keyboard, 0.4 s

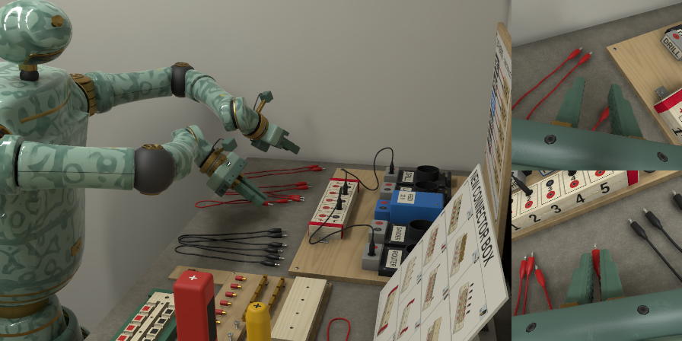R -9 572 1365, 77 61 -18, -33 13 -94, 9. L 74 523 1595, 66 58 48, 59 1 -81, 28. Base. Camera 625, -1 34 94, 100 3 0

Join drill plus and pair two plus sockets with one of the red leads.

R> d16 r39 s11 i26 e11 j5 x9
